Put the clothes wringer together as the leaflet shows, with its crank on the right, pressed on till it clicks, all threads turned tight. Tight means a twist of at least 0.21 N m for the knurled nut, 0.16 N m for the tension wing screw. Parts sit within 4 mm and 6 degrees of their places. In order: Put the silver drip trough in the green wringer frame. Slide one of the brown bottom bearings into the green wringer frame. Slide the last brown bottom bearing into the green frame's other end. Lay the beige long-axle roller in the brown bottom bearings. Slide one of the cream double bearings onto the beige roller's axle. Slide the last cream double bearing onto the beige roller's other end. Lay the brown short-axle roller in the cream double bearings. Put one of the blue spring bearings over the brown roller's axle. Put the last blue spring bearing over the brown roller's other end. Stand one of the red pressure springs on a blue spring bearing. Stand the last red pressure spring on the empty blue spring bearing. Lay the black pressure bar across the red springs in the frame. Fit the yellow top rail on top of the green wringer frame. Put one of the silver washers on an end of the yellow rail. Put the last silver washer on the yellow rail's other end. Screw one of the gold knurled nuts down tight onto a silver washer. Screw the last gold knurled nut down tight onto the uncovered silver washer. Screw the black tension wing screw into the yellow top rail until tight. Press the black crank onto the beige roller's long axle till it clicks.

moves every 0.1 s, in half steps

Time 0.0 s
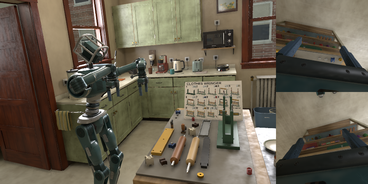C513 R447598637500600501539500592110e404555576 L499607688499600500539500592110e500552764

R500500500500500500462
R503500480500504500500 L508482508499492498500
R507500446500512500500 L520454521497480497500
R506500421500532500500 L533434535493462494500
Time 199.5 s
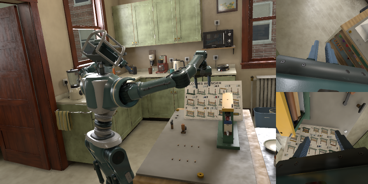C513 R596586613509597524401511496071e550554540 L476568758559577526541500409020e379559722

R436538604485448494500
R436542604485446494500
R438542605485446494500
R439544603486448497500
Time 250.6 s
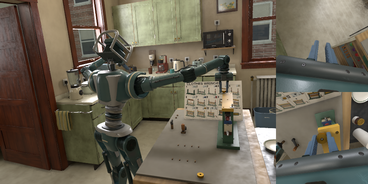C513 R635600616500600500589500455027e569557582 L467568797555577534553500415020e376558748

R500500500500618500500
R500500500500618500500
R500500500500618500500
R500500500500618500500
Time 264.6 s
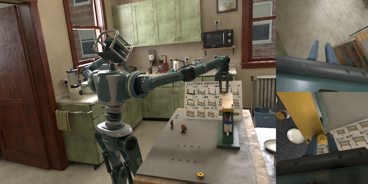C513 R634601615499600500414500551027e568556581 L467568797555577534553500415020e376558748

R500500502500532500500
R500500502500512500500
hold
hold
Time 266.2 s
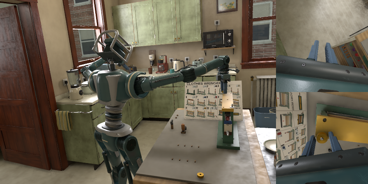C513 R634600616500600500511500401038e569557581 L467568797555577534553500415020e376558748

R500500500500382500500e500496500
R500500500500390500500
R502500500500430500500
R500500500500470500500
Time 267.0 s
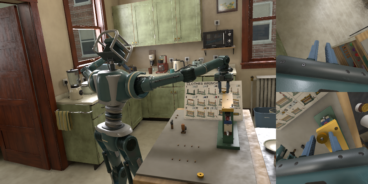C513 R634601616500600500578500437038e568557581 L467568797555577534553500415020e376558748

R500500500500554500500
R500500500500564500500
R500500500500564500500
R500500500500562500500
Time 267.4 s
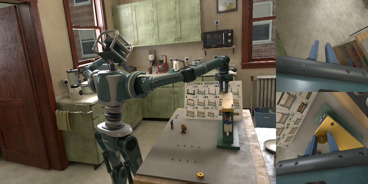C513 R634601616500600500543500410028e569557581 L467568797555577534553500415020e376558748

R500500500500562500491
R500500500500564500500
R500500500500564500500
R500500500500564500500e498494500
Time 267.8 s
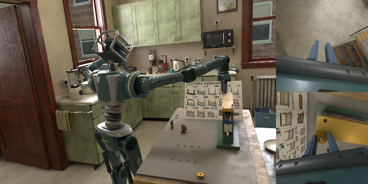C513 R634601616500600500498499400028e569557581 L467568797555577534553500415020e376558748

R500500500500492500500
hold
hold
hold
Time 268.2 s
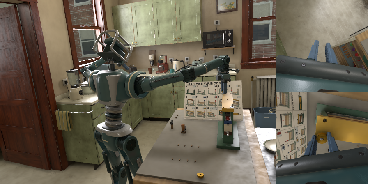C513 R634601616500600500502500400028e569557581 L467568797555577534553500415020e376558748

hold
R500500500500506500500
R500500500500512500500
R500500500500512500500
hold
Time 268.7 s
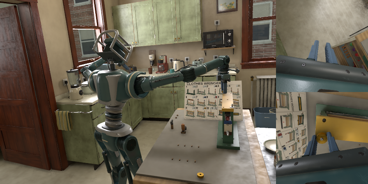C513 R634601616500600500497500400028e569557581 L467568797555577534553500415020e376558748

hold
R500500500500504500517
hold
hold
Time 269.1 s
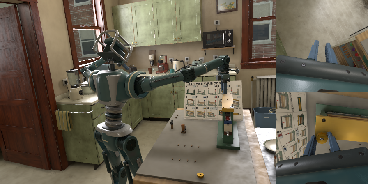C513 R634601616500600500496500400033e568557581 L467568797555577534553500415020e376558748

hold
R500496500500500500500
R500476500500498500500
R498454501500494500500
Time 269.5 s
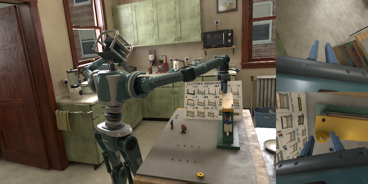C513 R634598615500600500496500400045e568556582 L467568797555577534553500415020e376558748

R491442504500478500500
R486442507500458500500
R486462505500442500500
R491488502500432500500
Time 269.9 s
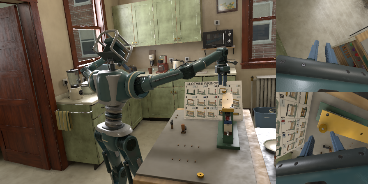C513 R632587617500600500525500403045e568552583 L467568797555577534553500415020e376558748

R494500501500426500500
R495500503500424500500
R495500503500424500500
R493500503500426500500
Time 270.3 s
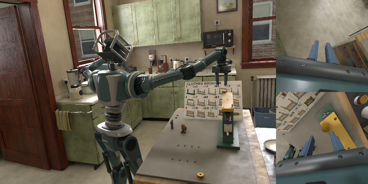C513 R631587617500600500568500427045e568553581 L467568797555577534553500415020e376558748

R493502503500426500500
R493502503500426500500
R493500503500428500500
R493500503500434500500
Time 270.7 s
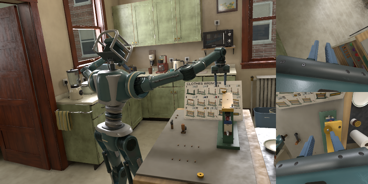C513 R629587618500600500598500480045e567554580 L467568797555577534553500415020e376558748

R493500503500450500500
R493500503500468500500
R495500503500484500500
hold
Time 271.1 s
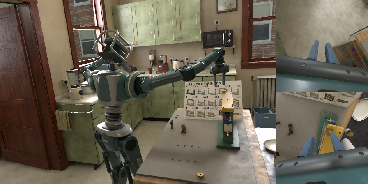C513 R628587618500600500600500508045e567554579 L467568797555577534553500415020e376558748

hold
hold
B499500495
B497498482
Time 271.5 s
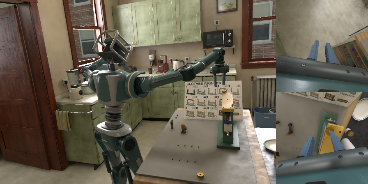C513 R628587617500600500600500507045e567554578 L468568797555577534552500415020e376558749

B494497464
B491496449
B489495442
B490495442
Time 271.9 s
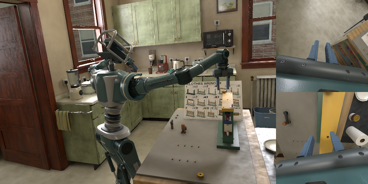C513 R621587583500600500600500491045e557554558 L493568786559577524538500407020e392558753

B491496450
B494497463
B497498481
B499499489
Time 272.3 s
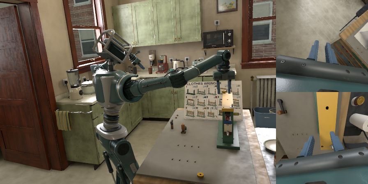C513 R615587564500600501598500481045e547554542 L506568778561577519529500404020e405558756

B497498480
B495495462
B492493447
B491493441
